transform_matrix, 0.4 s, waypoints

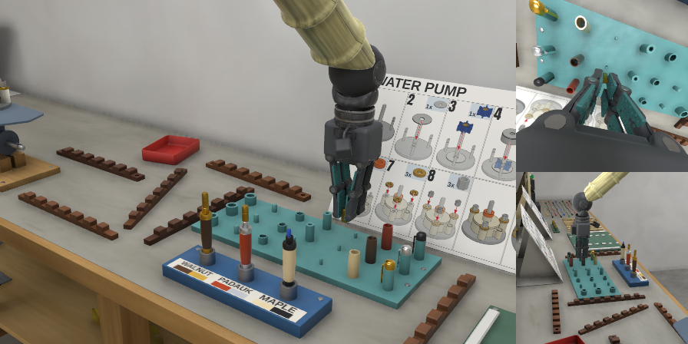R 909 -285 92, 1 0 -100, -18 98 0, 9. Base. Camera 185 -852 509, 63 69 -37, 74 -67 0
matrix: -0.984 -0.175 0.006 0.909 -0.175 0.984 -0.001 -0.285 -0.006 -0.002 -1.000 0.092; gripper: 0.009
base: 0.000 0.000 0.000

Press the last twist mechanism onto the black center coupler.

matrix: -0.985 -0.175 -0.001 0.790 -0.175 0.985 -0.001 -0.316 0.001 0.000 -1.000 0.157; gripper: 0.000
